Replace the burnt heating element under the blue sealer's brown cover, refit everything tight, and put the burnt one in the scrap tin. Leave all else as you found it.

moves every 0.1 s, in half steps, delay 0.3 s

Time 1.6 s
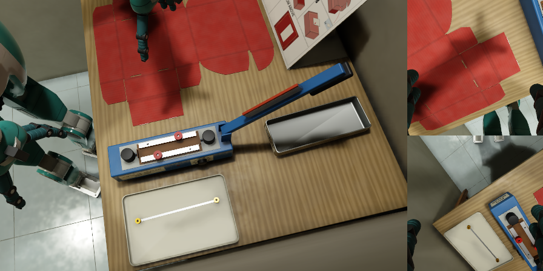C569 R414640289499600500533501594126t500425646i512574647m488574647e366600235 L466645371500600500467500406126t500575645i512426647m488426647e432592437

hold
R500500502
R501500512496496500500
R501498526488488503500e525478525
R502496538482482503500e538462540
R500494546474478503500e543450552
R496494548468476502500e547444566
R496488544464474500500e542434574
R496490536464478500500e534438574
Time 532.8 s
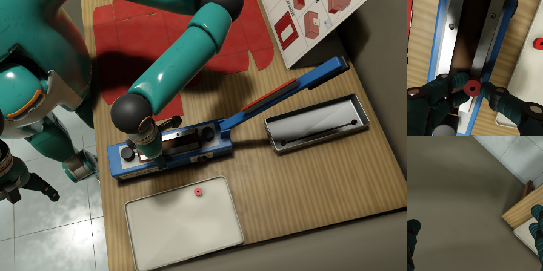C569 R410636264476587458552548570126t500425646i512574647m488574647e361575249 L463683308501600500535500406011t500514645i512485647m488487646e503626371

L498500500500610498500
L500500500500610500500
L500500500500608500500
L500500500500608498500
L500500500500608498500
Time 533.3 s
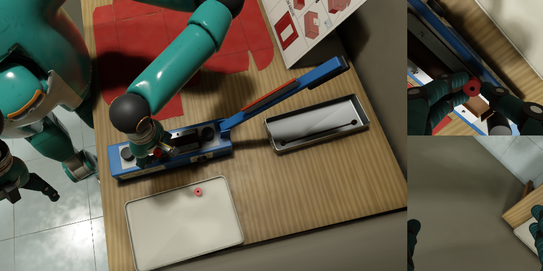C569 R410636264476587458552548570126t500425646i512574647m488574647e361575249 L462683308500600500431500428011t500514645i512485646m488486646e504622370

L500500500500610498500
L500500500500610500500
L502500500502608500500
L502500500500608498500
L502500498500608498500e502486500
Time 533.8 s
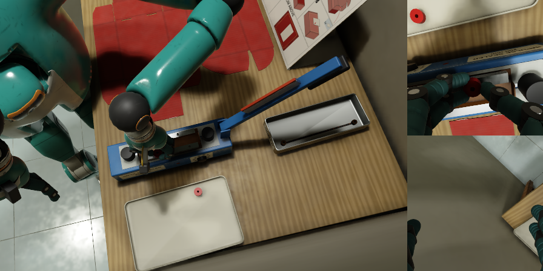C569 R410636264476587458552548570126t500425646i512574647m488574647e361575249 L462683309500600499401500511011t500514645i512485646m488486646e504621370

L502500498500608500500
L502500498500608500500
L502500498500610498500
L500500498500610498500
L500498498500602500500t500493497i500505498m500505498
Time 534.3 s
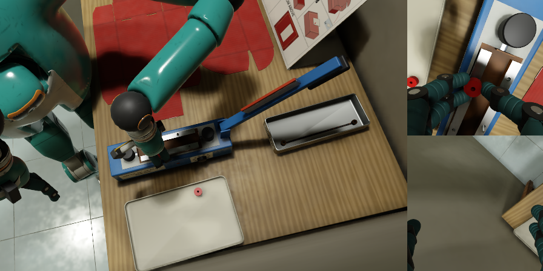C569 R410636264476587458552548570126t500425646i512574647m488574647e361575249 L462683309500600500456500590011t500514645i512486646m488487646e504618371

L500498498500566500500t500498499i500502499m500502499
L500496498500520500500t500501500i500499500m500499500
L498496498500462500500t500502500i500498500m500497500
L498496500500416500500t500502500i500496500m500496500
L496498500500396502500t500503499i500495500m500495500e500500498
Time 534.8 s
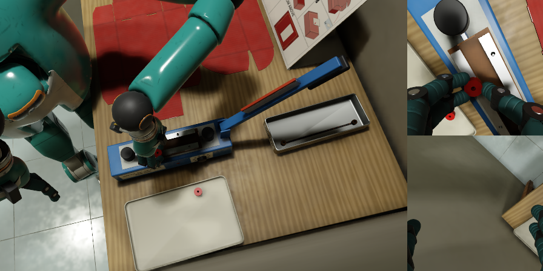C569 R410636264476587458552548570126t500425646i512574647m488574647e361575249 L463683309500600499533501594012t500515645i512485646m488487646e504616371

L496498500500390502500i500497500m500497500
L498498500500390500500t500502500
L498500498498392500500t500502500i500499500m500499500
L498500498498392502500m500498500
L498500498500392502500m500498501
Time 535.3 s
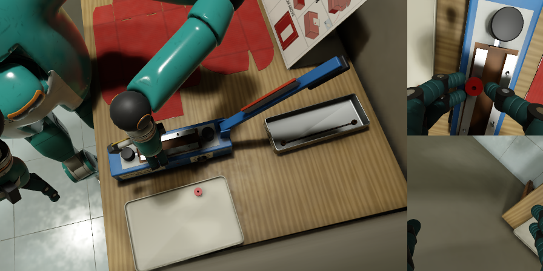C569 R410636264476587458552548570126t500425646i512574647m488574647e361575249 L462682309500600500445500584022t500520645i512481646m488482646e504617370

L500500498500392502500t500501501
L500500498500390500500
L502500498500390500500i500499500e500502498
L502500498500392500500
L502500498498392500500
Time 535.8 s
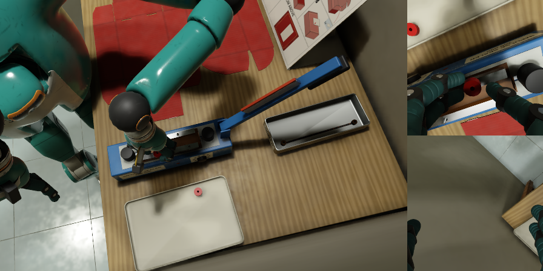C569 R410636264476587458552548570126t500425646i512574647m488574647e361575249 L462682308500600500400500509025t500522645i512480646m488479647e504620370

L500500498498390502500
L500500498500390502500
L502500498500392502500
L504500500500392500500
L502500502500392500500
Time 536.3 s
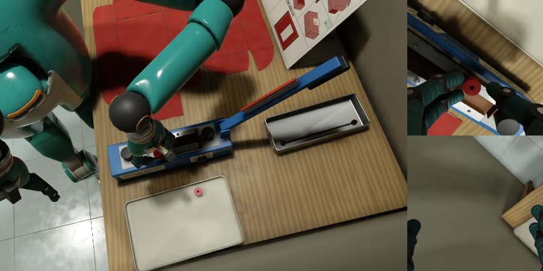C569 R410636264476587458552548570126t500425646i512574647m488574647e361575249 L462682308500600500449500414026t500522646i512479646m488479647e504622370

L502500500500392500500e500504502
L502500500500392502500
L502500500498392502500
L502500502500392500500
L502500502500392500500
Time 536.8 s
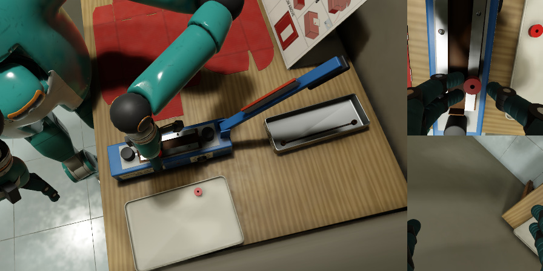C569 R410636264476587458552548570126t500425646i512574647m488574647e361575249 L463682307500600500546500411026t500522646i512479646m488479647e504624370

L500500502500390502500
L500502502498390502500
L500502504500392500500t500498500i500502500m500502500e500506502
L500502504500392500500t500496499
L500502502500398500500t500496500i500503500m500503500
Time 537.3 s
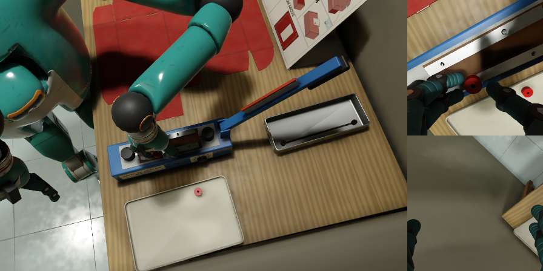C569 R410636264476587458552548570126t500425646i512574647m488574647e361575249 L463682308500600499600500492026t500522646i512479646m488479647e503627372

L498504500500434502500t500495500i500504500m500505500
L500504500500474502500t500495500i500504500m500505500
L500502500500494500500t500495500i500504500m500505500
Lt500500499i500501500m500505500
Lt500498499m500501499
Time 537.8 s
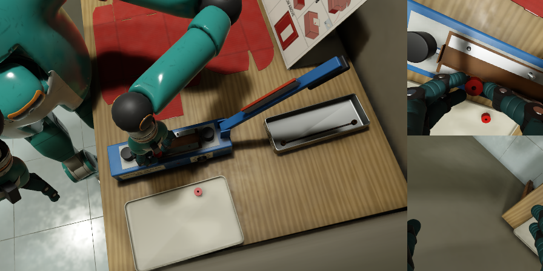C569 R410636264476587458552548570126t500425646i512574647m488574647e361575249 L463683309500600500582500558016t500517646i512483646m488484647e503629372

Lt500494498i500503499m500503499
L500500500500508500500t500489497i500506498m500505498
L500500500500544500500t500491497i500505498
L500500498500584500500t500490496i500507498m500507498
L500500496500604498500t500489495i500508497m500508497
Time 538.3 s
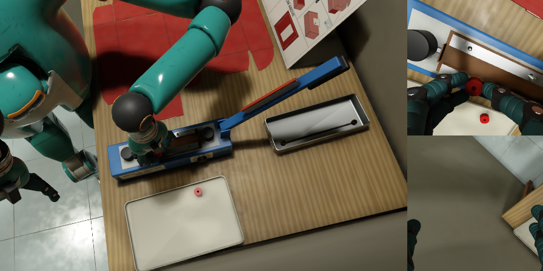C569 R410636264476587458552548570126t500425646i512574647m488574647e361575249 L463683309500600500583500556013t500515646i512484646m488486647e503629372

L500500496500610498500t500488495m500509496
L500500496500610500500t500487494i500509497m500510496
L500500498500608500500t500485493i500511496m500511495
L498500498500608498500t500484492m500512495e502482496
L498500498500610498500t500484493i500512496
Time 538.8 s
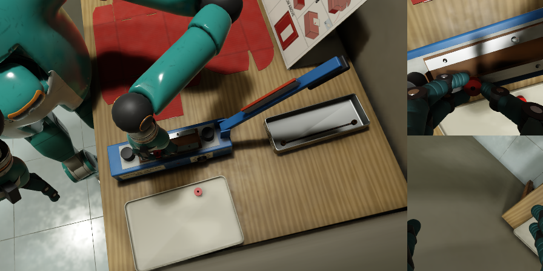C569 R410636264476587458552548570126t500425646i512574647m488574647e361575249 L463683308500600499598500479011t500514645i512485646m488487646e503628371

L498500498500610498500
L498500498500608498500
L498500498502608498500
L498500498502608498500
L498500500500608500500
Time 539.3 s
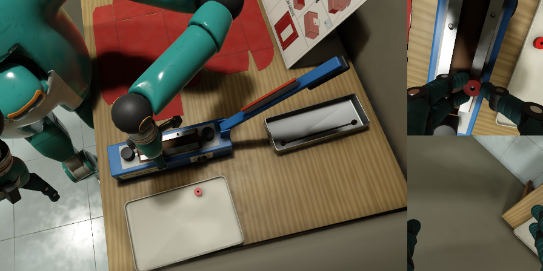C569 R410636264476587458552548570126t500425646i512574647m488574647e361575249 L462683308500600499525499403010t500513645i512485646m488487646e504624371

L498500500500610500500
L500500500500610500500
L500500500500608500500
L500500500500608498500e502486500
L500500500500610498500
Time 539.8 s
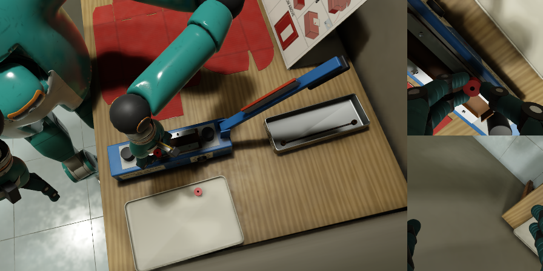C569 R410636264476587458552548570126t500425646i512574647m488574647e361575249 L462683308500600500431500428010t500513645i512485646m488487646e504622370

L500500500500610500500
L500500500500610500500
L502500500500608500500
L502500500500608498500
L502500498500608498500
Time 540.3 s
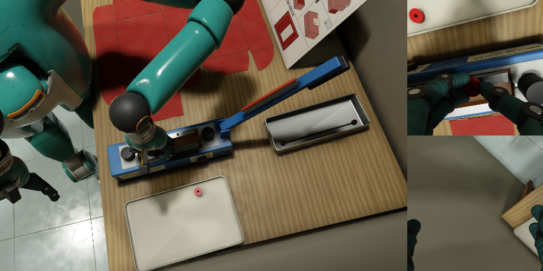C569 R410636264476587458552548570126t500425646i512574647m488574647e361575249 L462683309500600500402500521010t500513645i512486646m488487646e504619370

L502500498500604500500
L502500498500580500500e502488500
L500500498500554500500
L500498496500540500500
L500498496500538500500
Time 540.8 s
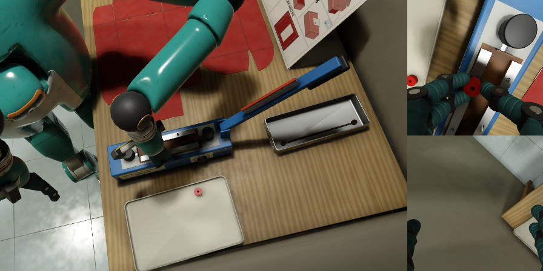C569 R410636264476587458552548570126t500425646i512574647m488574647e361575249 L462683309500600500457500590010t500513645i512486646m488488646e504617371

L500500498498536500500
L500500498498536500500
L500500500500498500500
hold
hold
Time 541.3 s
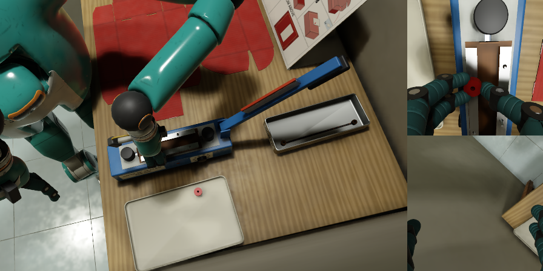C569 R410636264476587458552548570126t500425646i512574647m488574647e361575249 L463683309500600499490501600010t500514645i512486646m488488646e505616371

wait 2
Lt500487494i500510495m500509496
Lt500494498i500504499m500504499
Lt500501500i500499500m500499500
Lt500502500i500498500m500498500
Lt500503500i500497500m500497500
Lt500503500i500496500m500496500
Lt500505500i500495500m500495500
Li500498500
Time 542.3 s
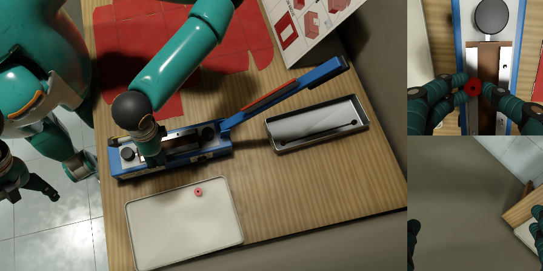C569 R410636264476587458552548570126t500425646i512574647m488574647e361575249 L463683309500600499483501599013t500516645i512484646m488486646e505616371

hold
hold
hold
hold
L502486498t500504500i500496500m500496500
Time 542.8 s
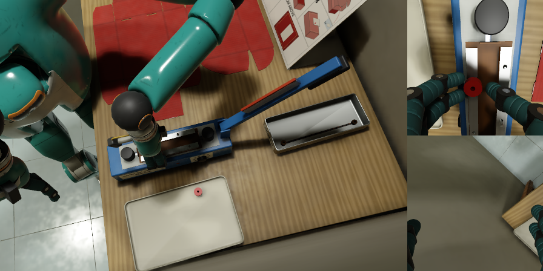C569 R410636264476587458552548570126t500425646i512574647m488574647e361575249 L462683309500600500483500599024t500521645i512480646m488481646e505616371

L504472496500494500500
L509472490500466500500m500496500
L517482485500436500500
L519490483500418500500
L521494483500408500500
L523496481500404500500
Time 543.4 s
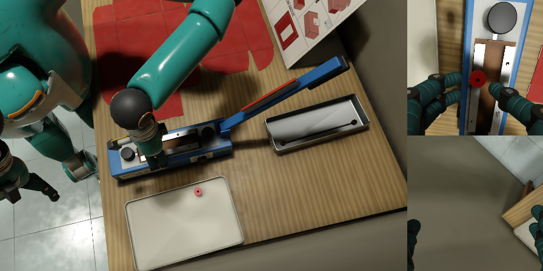C569 R410636264476587458552548570126t500425646i512574647m488574647e361575249 L465678307500600500459500591032t500525646i512476646m488476646e505614370

L523498481498404500500e500496494
L521498481498402500500
L521498481498402500500
L521500481500402502500
L523500481500404502500
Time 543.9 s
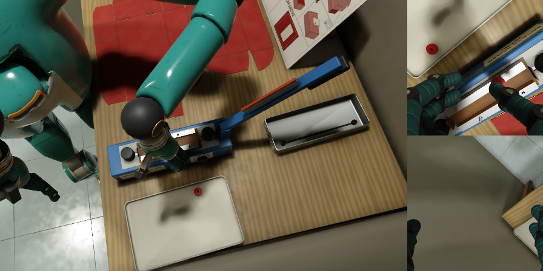C569 R410636264476587458552548570126t500425646i512574647m488574647e361575249 L471677302501600500404501526032t500525646i512476646m488476646e504614369

L523500481500404500500
L523500483500402498500
L521500483498402500500
L521500481498404500500
L521502481500404500500
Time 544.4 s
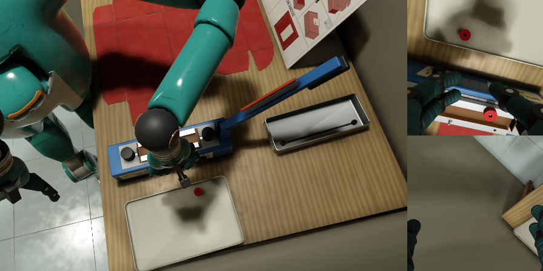C569 R410636264476587458552548570126t500425646i512574647m488574647e361575249 L476677297500600501415500448032t500525646i512476646m488476646e504616367

L523504481500404500500
L521506481500402500500e498500490
L519510483500402500500
L519514485498404500500
L517522487498404500500
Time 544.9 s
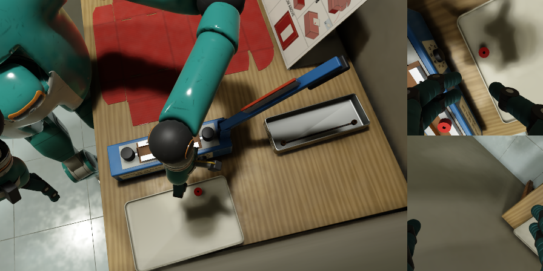C569 R410636264476587458552548570126t500425646i512574647m488574647e361575249 L482678292500600501498501400032t500525646i512476646m488476646e503617363

L511524489500402500500
L508526492500402500500
L506528496500402500500
L502528498500404500500
L500530500500404500500
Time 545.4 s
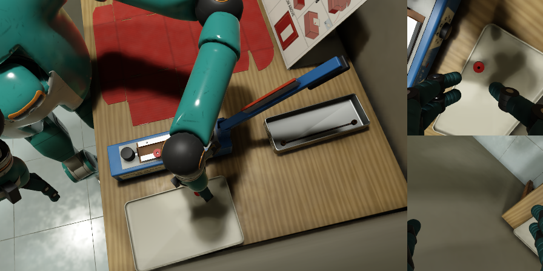C569 R410636264476587458552548570126t500425646i512574647m488574647e361575249 L486683289500600500571500430032t500525646i512476646m488476646e502620362

L502530500498402500500
L502528500498402500500
L500528500500404500500
L498528500500412500500
L500524500500426500500
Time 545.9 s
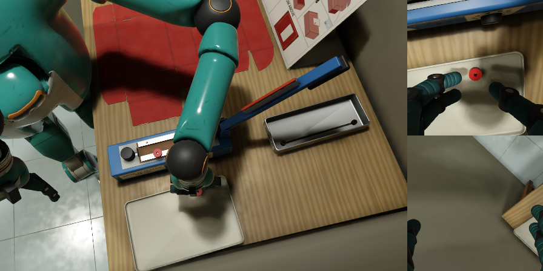C569 R410636264476587458552548570126t500425646i512574647m488574647e361575249 L487691288500600500599500513032t500525646i512476646m488476646e501626361

L500512500500454500500
L500504500
L500500500500498500500
hold
L500502500t500498500i500502500m500502500
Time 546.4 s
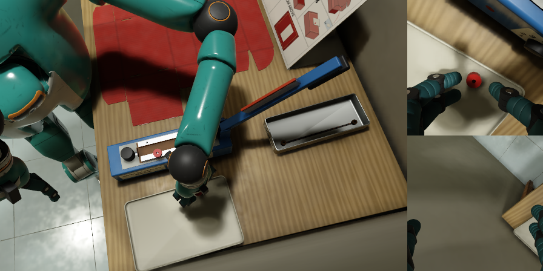C569 R410636264476587458552548570126t500425646i512574647m488574647e361575249 L486696288500600500572500569032t500525646i512476646m488476646e500631361

L502516500t500496499
L504528498t500498500
L502530498t500495498i500503499m500503499
L500524500t500501500i500500501m500501500
L500516502i500500501
Lm500499501
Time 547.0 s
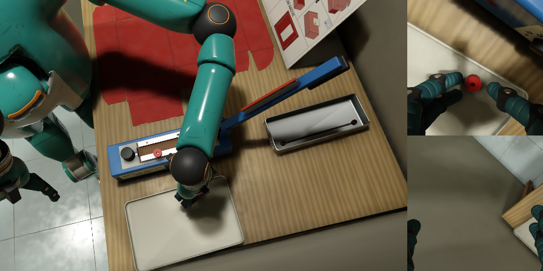C569 R410636264476587458552548570126t500425646i512574647m488574647e361575249 L487701288500600500573500569027t500522645i512478646m488478646e500633361

Lt500501501
Lt500496501i500505500m500504500
Lm500505500
Lt500495500i500506500m500505500
Lt500494500i500505500m500505500
Lt500494500i500505500m500505500
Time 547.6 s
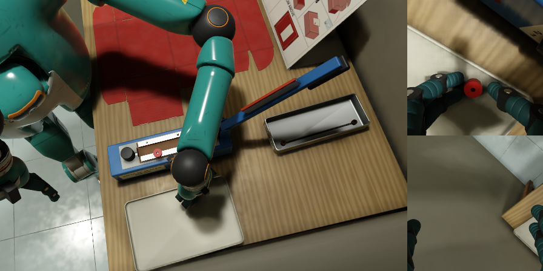C569 R410636264476587458552548570126t500425646i512574647m488574647e361575249 L487703288500600500573500569027t500522646i512479647m488479647e499634361

Lt500494500i500505500m500505500
Lt500499500i500506500m500501500
L500502498t500495498i500503499m500503499
Lt500490496i500506497m500507497
Lt500484493i500509495m500511495
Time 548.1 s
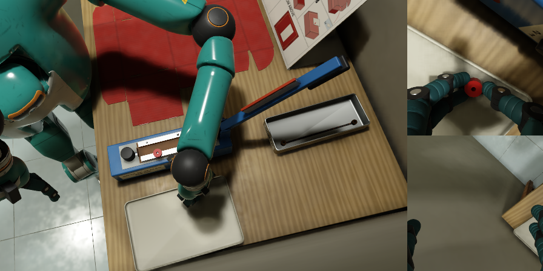C569 R410636264476587458552548570126t500425646i512574647m488574647e361575249 L487703288500600500573500569013t500516646i512486647m488485647e499634361

Li500510495
Li500511496m500511496
hold
hold
L500484500
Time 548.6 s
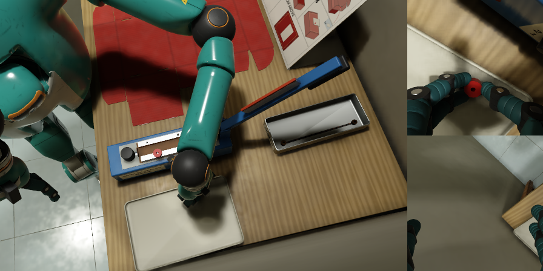C569 R410636264476587458552548570126t500425646i512574647m488574647e361575249 L487703288500600500573500569010t500514645i512488646m488486646e499634361

L500466500
L500446500
L498432502
L498416506
L495412514e511450513
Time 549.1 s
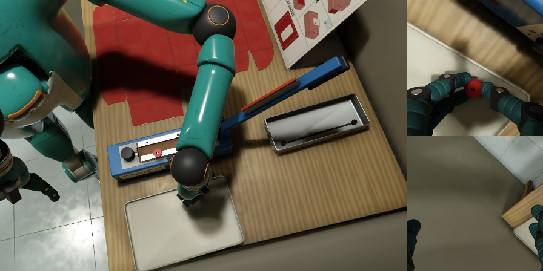C569 R410636264476587458552548570126t500425646i512574647m488574647e361575249 L487698288500600500573500569010t500514645i512488647m488486646e500631361

L486430539
L477454567
L472482583
L474492581
L476500573
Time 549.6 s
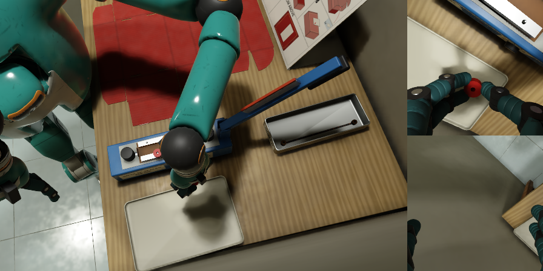C569 R410635264476587458552548570126t500425646i512574647m488574647e361575249 L486679292501600500573500569010t500514645i512488647m488486646e503621365

L477502563
L481502553500500500500
L484500543
L490500533
L493502522
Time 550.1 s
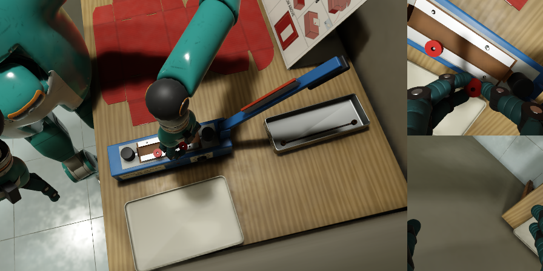C569 R410636264476587458552548570126t500425646i512574647m488574647e361575249 L478676314500600500572500569010t500514645i512488647m488486646e506617385

L497500512
L498500504
hold
hold
L500502500
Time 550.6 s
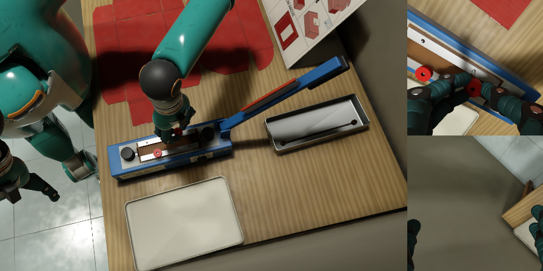C569 R410636264476587458552548570126t500425646i512574647m488574647e361575249 L476676321501600500572500569010t500514645i512488647m488486646e506615390

L498506502
L496510504
L496510504
L496510502
L496510502500500502500
L496510502
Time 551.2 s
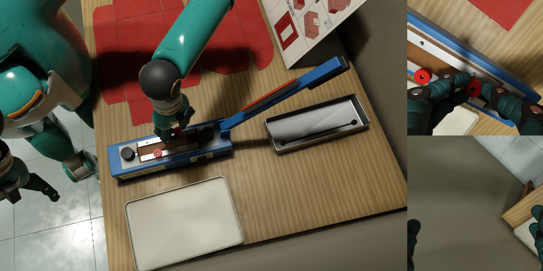C569 R410636264476587458552548570126t500425646i512574647m488574647e361575249 L476678321500600500572500569010t500514645i512488647m488486646e506616390

L500512502
L500512502
L500512500
L500510500
L500512500
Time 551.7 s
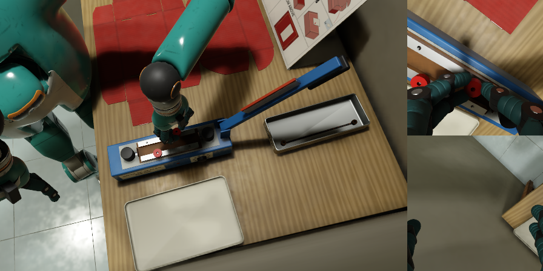C569 R410636264476587458552548570126t500425646i512574647m488574647e361575249 L475681322499600500572500569010t500514645i512488647m488486646e505618390

L500512500
L500500500
hold
hold
hold
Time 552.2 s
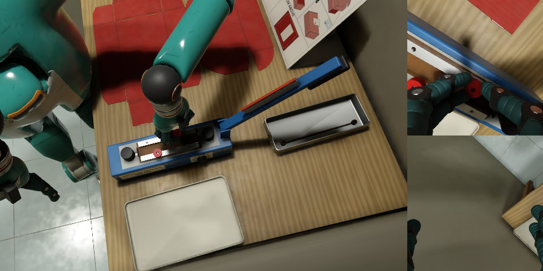C569 R410636264476587458552548570126t500425646i512574647m488574647e361575249 L475683322500600500572501569010t500514645i512488646m488486646e505618390

hold
hold
L500500498500544498500
L500500498500590498500
L500500496500608500500t500488495i500509496m500510496
L500500496500608500500
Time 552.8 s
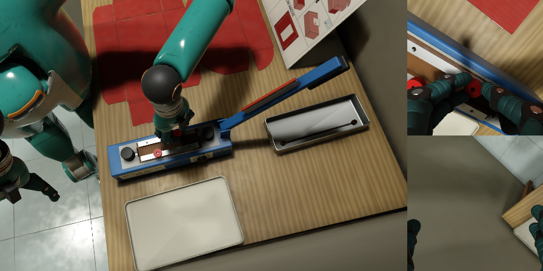C569 R410636264476587458552548570126t500425646i512574647m488574647e361575249 L475682322499600500572501569010t500514645i512488646m488486646e505618390

L500500496500608498500m500509497
L500500496500610498500i500508497m500508497
L498500496500610500500e500490492
L498500496500608500500t500489496
L496500496500608500500
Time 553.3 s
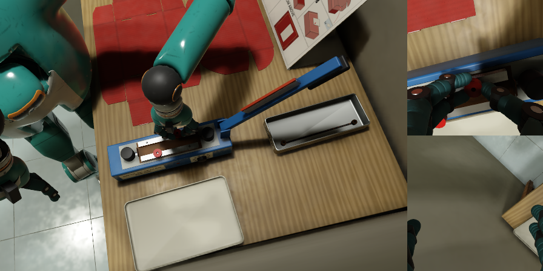C569 R410636264476587458552548570126t500425646i512574647m488574647e361575249 L475682321500600500599500484010t500515645i512488646m488487646e505618390

L496500496500610498500
L496502496500610498500
L496500498500608500500
L494500498500610500500
L494502498500610500500e502490500
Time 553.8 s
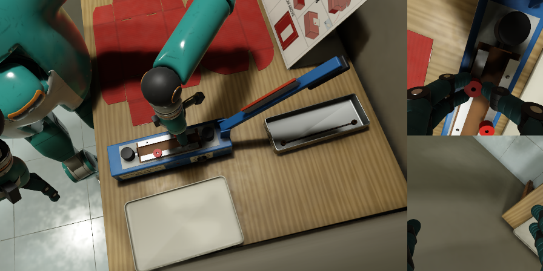C569 R410636264476587458552548570126t500425646i512574647m488574647e361575249 L475683321500600500529500404010t500514646i512488646m488486646e506616388

L494500500500608500500
L496500500500608500500
L496502502500608500500
L496502502500610500500
L496500502500610500500
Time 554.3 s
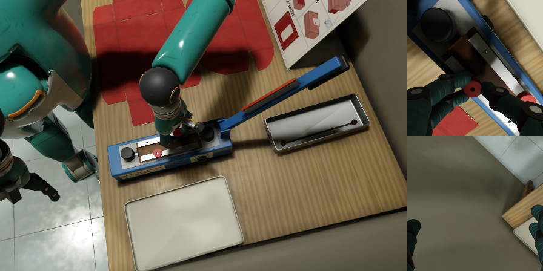C569 R410636264476587458552548570126t500425646i512574647m488574647e361575249 L474682321500600500442500419010t500514645i512487646m488486646e506615388

L498500502500608500500
L498502502500608500500
L498502504500610498500e500490502
L500500502500610498500
L500500502500608500500
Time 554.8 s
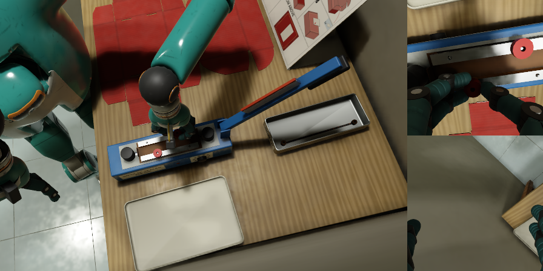C569 R410636264476587458552548570126t500425646i512574647m488574647e361575249 L474683321500600500401500516010t500514645i512487646m488486646e506614389

L502502502500608500500
L502502502500608500500
L502500500502610498500
L502500500502602498500t500492497i500507498m500507498
L502500500500566500500t500497499i500502499m500502499e500490500
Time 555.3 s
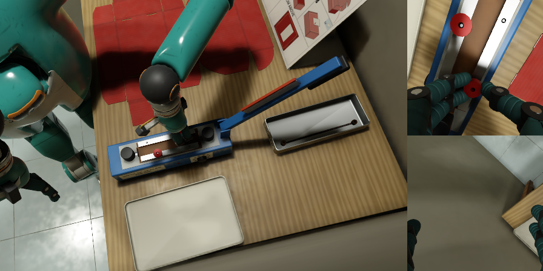C569 R410636264476587458552548570126t500425646i512574647m488574647e361575249 L474683322500600499462501592010t500514645i512487646m488486646e506613389

L500498500500520500500t500501500i500499500m500499500
L498496500500462500500t500502500i500498500m500498500
L498496500500416500500t500503500i500497500m500497500
L498498500500394502500t500504500i500496500m500496500
L498498498500392502500t500505500i500493500m500494500
